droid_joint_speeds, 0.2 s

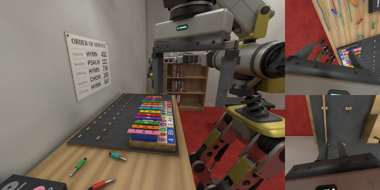R joints 82 81 -83 89 -91 88 6, 405 -493 102, 1 0 -100, -4 100 0, 28. L joints 120 62 -98 94 -75 108 -102, 425 343 284, 0 0 -100, 70 -71 0, 110. Torso joints 372. Base. Camera 508 571 351, -1 -96 -29, -100 2 -3

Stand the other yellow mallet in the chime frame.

[0.26, -0.84, -0.55, -1.52, 0.24, 0.64, -0.03, 0.75, 0.01, -0.02, 0.00, -0.03, 0.01, 0.02, -0.01, 0.00, -0.009, 0.000, 0.000, 0.00]
